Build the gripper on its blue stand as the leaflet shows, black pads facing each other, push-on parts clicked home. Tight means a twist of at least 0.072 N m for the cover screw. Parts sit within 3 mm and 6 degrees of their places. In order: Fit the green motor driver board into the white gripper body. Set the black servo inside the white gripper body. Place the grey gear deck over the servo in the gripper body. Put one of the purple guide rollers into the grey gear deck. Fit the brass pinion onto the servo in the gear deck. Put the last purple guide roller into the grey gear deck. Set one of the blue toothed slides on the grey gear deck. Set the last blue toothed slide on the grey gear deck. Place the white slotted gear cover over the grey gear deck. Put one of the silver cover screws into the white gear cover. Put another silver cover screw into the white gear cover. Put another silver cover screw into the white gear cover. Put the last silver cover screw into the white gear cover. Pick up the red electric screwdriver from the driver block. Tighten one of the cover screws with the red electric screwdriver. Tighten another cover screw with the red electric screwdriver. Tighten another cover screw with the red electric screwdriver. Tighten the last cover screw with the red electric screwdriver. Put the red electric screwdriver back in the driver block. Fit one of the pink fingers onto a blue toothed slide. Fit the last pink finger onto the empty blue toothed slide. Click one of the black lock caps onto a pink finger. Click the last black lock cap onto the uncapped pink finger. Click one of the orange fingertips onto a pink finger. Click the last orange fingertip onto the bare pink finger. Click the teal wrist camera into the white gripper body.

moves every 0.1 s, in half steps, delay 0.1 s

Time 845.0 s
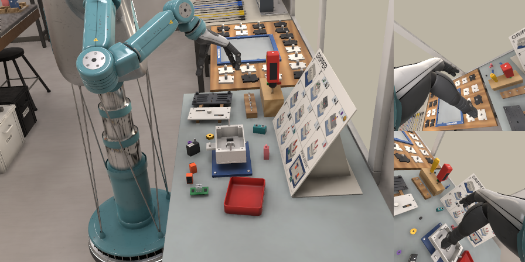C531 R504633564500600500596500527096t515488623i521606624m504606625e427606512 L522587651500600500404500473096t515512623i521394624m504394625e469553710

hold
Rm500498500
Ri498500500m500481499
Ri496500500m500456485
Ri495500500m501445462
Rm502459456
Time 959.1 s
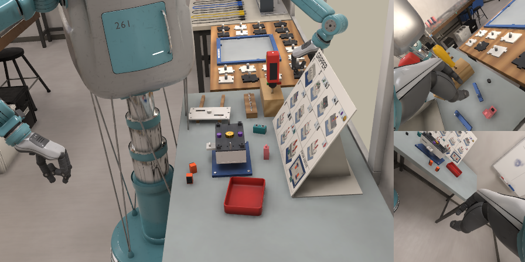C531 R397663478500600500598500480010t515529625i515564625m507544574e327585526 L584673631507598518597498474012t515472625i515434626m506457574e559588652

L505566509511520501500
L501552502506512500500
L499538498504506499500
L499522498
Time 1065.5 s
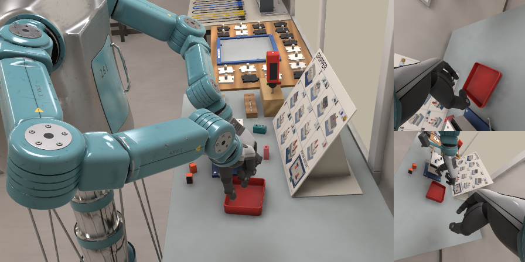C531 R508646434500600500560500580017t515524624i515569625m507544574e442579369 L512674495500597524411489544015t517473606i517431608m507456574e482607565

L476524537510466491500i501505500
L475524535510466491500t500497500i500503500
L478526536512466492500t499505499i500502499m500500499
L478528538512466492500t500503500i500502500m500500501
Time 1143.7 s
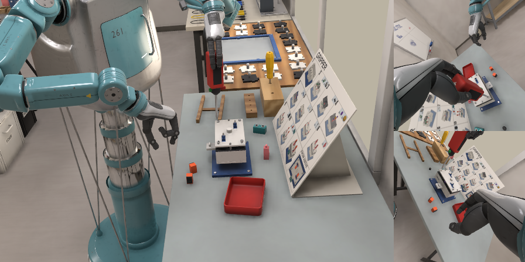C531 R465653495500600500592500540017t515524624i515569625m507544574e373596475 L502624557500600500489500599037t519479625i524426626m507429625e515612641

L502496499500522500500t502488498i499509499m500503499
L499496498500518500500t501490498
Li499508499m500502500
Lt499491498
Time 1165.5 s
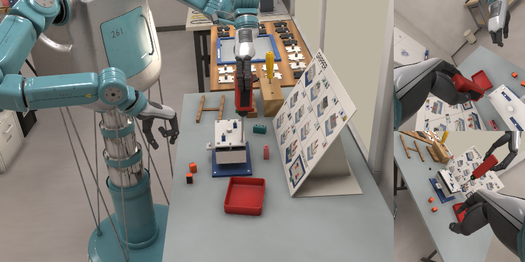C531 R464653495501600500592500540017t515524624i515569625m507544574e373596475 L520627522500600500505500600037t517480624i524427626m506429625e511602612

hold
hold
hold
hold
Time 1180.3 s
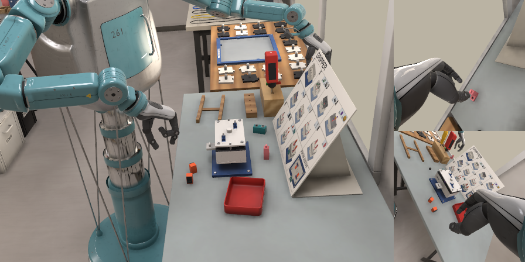C531 R465653495500600500592500540017t515524624i515569625m507544574e373596475 L597672629494600498408495539017t516476625i515431625m506456574e513612668

L509528503503464495500
L505526503503466495500
L502524501503468495500
L502520499503474495500
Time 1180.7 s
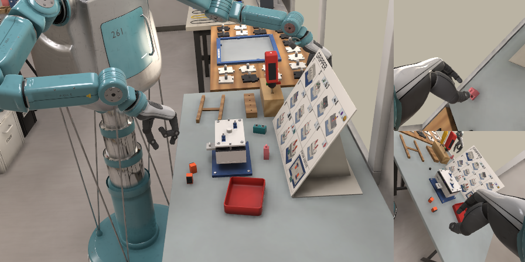C531 R465653495500600500592500540017t515524624i515569625m507544574e373597475 L599678629498600499401498512017t516476625i515431625m506456574e511616664

L502518499503478497500
L500522500
L500524500502496499500
L498516501
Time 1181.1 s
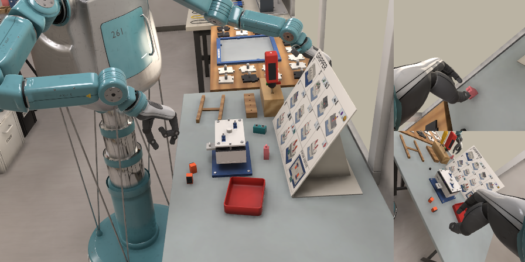C531 R465653495500600500592500540017t515524624i515569625m507544574e373597475 L599683630500600500400500502017t516476625i515431625m506456574e510617661

L499506498
hold
hold
L501512502500502500500
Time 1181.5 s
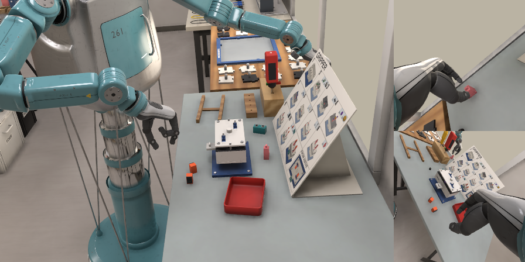C531 R465653495501600500592500540017t515524624i515569625m507544574e373597475 L599684629500600500400500502017t516476625i515431625m506456574e510618660

L499524502500504500500
L498530501
L500530500
L500522500
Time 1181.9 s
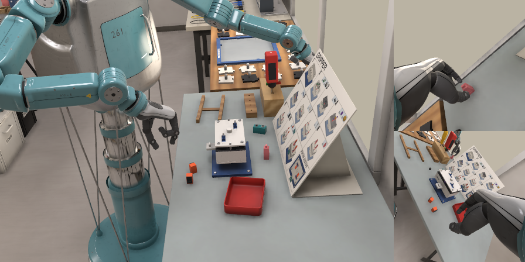C531 R465653495500600500592500540017t515524624i515569625m507544574e373597475 L599689630500600500400500504017t516476625i515431625m506456574e510618657

L500514500
hold
hold
hold
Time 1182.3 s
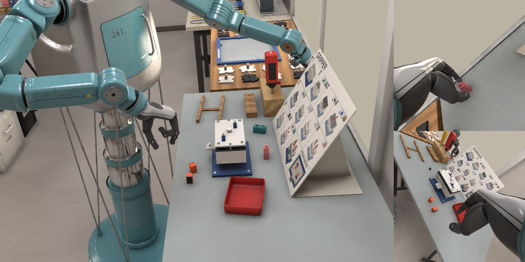C531 R465653495500600500592500540017t515524624i515569625m507544574e373597475 L599691630500600500400500504017t516476625i515431625m506456574e511618655

Lt500495500i500504500
hold
Lt500495500i500504500
Lt500495500i500504500
Lt499496500i500504500
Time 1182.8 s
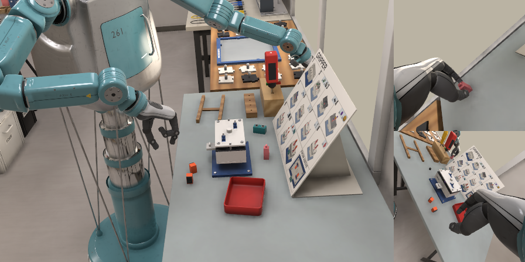C531 R465653495500600500592500540017t515524624i515569625m507544574e373597475 L599691630500600500400500503010t516470625i515435625m506456574e511618656

Lt499495500i500505500
Lt499495500i500505500
Lt500499500i500501500
Lt501496498i501504498m500500499
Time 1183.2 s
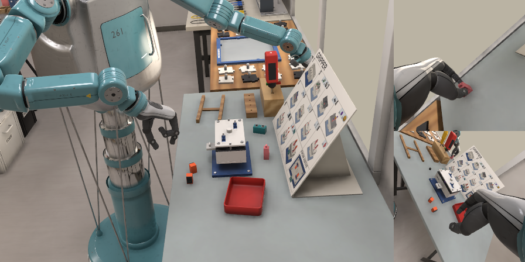C531 R464653495501600500592500540017t515524624i515569625m507544574e373597475 L599691630500600500400500503005t515467625i515438626m506456574e511618656

Lt501494498i501506498m500500497
Lt501493498i501507498
Lm500500497
Lm500500497
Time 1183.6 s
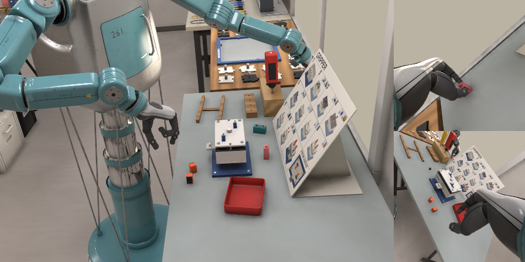C531 R465653495501600500592500540017t515524624i515569625m507544574e373597475 L599691630500600500400500503004t515466624i516439625m506456571e511618656

Lm500500497
hold
L500488500m500500497
L500464500
L497438497500508500500
L489418491501520504500
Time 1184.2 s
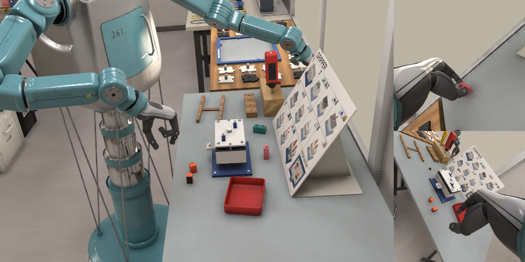C531 R465653495500600500592500540017t515524624i515569625m507544574e373597475 L599688630500600500400500503004t515466624i516439625m506456567e510618658

L476410478502530506500
L461410462502536506500e501472550
L446420448502538506500e500474542
L435430438502536506500
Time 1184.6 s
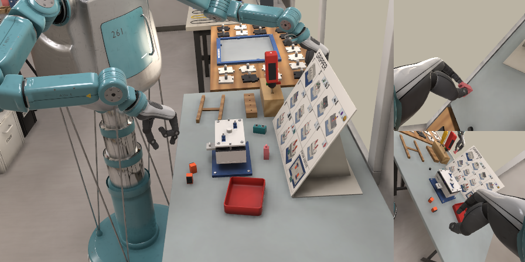C531 R465653495501600500592500540017t515524624i515569625m507544574e373596475 L592667624498600502404497526004t515466624i516439625m506456567e510613671

L429444432504536505500
L428450428501538504500
L425458425501538504500
L420466424501538504500
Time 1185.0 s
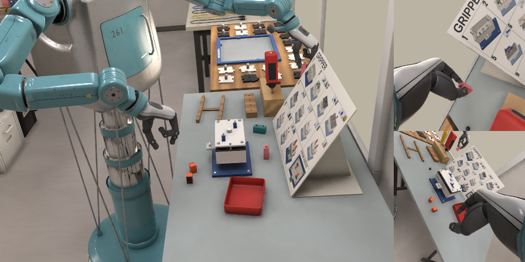C531 R465653495500600500592500540017t515524624i515569625m507544574e373596475 L577655610497600505414494551004t515466624i516439625m506456567e510611674

L420472422501538504500
L420476422501538502500
L420480422500536500500
L417484421498536501500
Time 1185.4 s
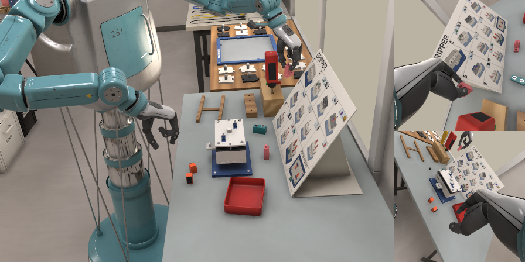C531 R465653495500600500592500540017t515524624i515569625m507544574e373596475 L559650594498600507431493572004t515466624i516439625m506456567e511613670

L419488420499536502500
L420492422498538501500
L420498422498538501500
L418502423496536501500
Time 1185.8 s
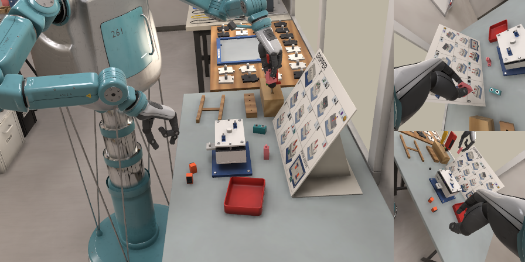C531 R465653495500600500592500540017t515524624i515569625m507544574e373596475 L544647579499600507450494587004t515466624i516439625m506456567e511615664

L418504423496536501500
L418510423496536501500
L421516426496536501500
L426522431494534500500
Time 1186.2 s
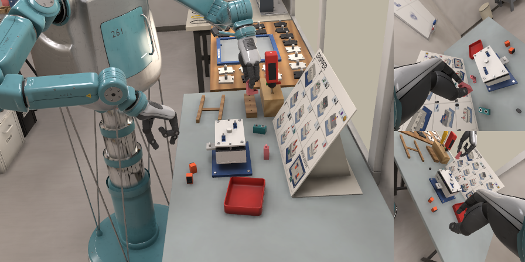C531 R465653495500600500592500540017t515524624i515569625m507544574e373596475 L524649561500600505479496598004t515466624i516439625m506456567e510620650

L438526440494530500500
L450532453496526501500
L467534468496520501500
L483536484496512501500
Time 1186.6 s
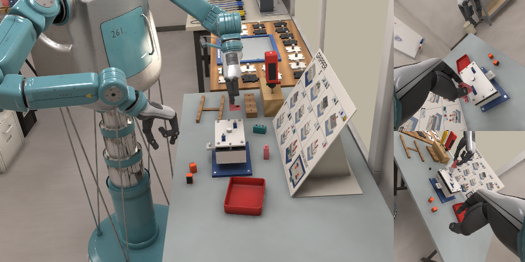C531 R464653495500600500592500540017t515524624i515569625m507544574e373596475 L511655549501600501500499600004t515466624i516439625m506456567e507623642

L494528495498506501500
hold
L499502498
hold
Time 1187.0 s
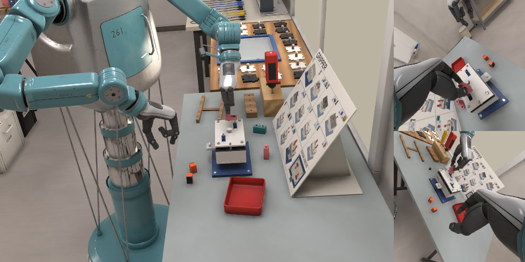C531 R465653495501600500592500540017t515524624i515569625m507544574e373596475 L509660548501600500504500600004t515466624i516439625m506456567e506624642

hold
L502500499499498498500
L502502499
L502502499499498498500
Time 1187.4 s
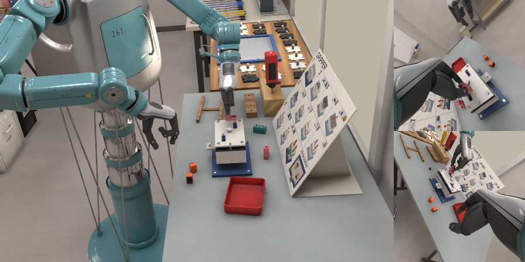C531 R465653495500600500592500540017t515524624i515569625m507544574e373596475 L510660548501600500503500600004t515466624i516439625m506456567e506624642

hold
hold
L500502500
L501502502500498500500
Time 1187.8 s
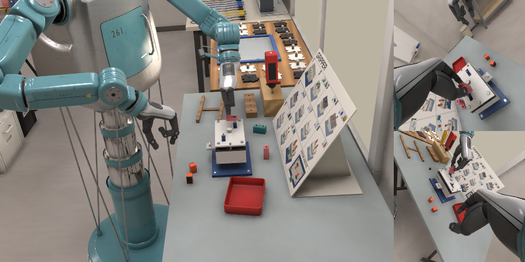C531 R465653495500600500592500540017t515524624i515569625m507544574e373596475 L510660548502600500503500600004t515466624i516439625m506456567e506624642

hold
hold
L500502500
hold
hold
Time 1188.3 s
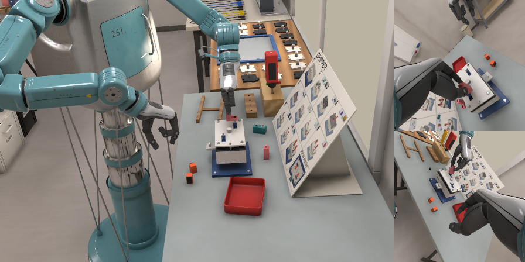C531 R465653495500600500592500540017t515524624i515569625m507544574e373596475 L510660548502600500502500600004t515466624i516439625m506456567e505625642

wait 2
L498502501
L498504501e505496503
L500508500
L502510499
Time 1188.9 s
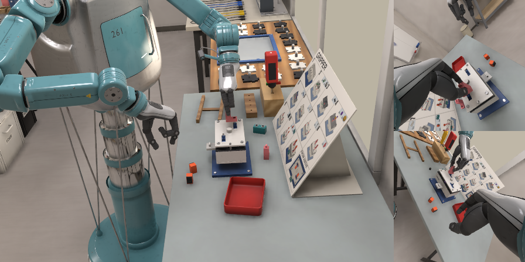C531 R464653495500600500592500540017t515524624i515569625m507544574e373596475 L510661548502600500502500600004t515466624i516439625m506456567e506624643

L500510500
L500508500499502498500
L500506500
L500504500500500500500
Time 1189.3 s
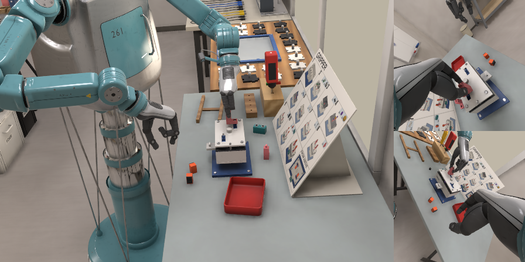C531 R465653495501600500592500540017t515524624i515569625m507544574e373596475 L510663548503600499503501600004t515466624i516439625m506456567e506625643

L500504500
hold
hold
hold
L500504500
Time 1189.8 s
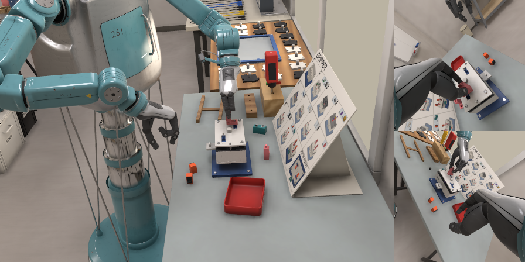C531 R465653495500600500592500540017t515524624i515569625m507544574e373596475 L510664548502600499503500600004t515466624i516439625m506456567e505625643

L500508500
L500508500
L500504500t501495499i500504499m500500499
L500502500t500498500i500501500
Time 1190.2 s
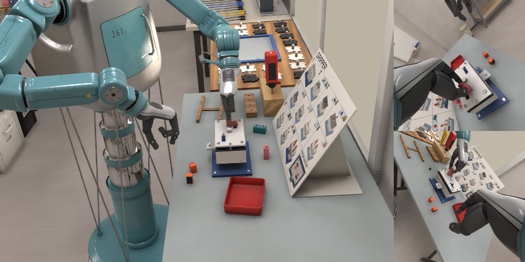C531 R465653495500600500592500540017t515524624i515569625m507544574e373596475 L510665548502600499503501600004t515466624i516439625m506456566e505625643

Lt500501500i500499500m500500501
Lt500501500i500499500m500500501
Lt500502500i500498500
Lt500503500i500498500
